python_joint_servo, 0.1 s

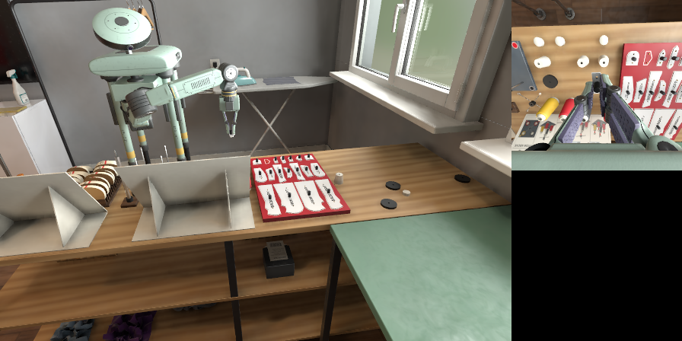R joints -15 115 -78 90 -65 103 -70, 446 448 206, 2 -3 -100, 1 100 -3, 10. Torso joints 552. Base. Camera 1655 455 666, -87 7 -49, 10 99 -4
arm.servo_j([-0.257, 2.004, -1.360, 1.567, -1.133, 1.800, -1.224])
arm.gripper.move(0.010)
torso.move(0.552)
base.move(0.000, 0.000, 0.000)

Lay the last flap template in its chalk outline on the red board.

arm.servo_j([-0.394, 1.988, -1.418, 1.420, -1.176, 1.788, -1.259])
arm.gripper.move(0.000)
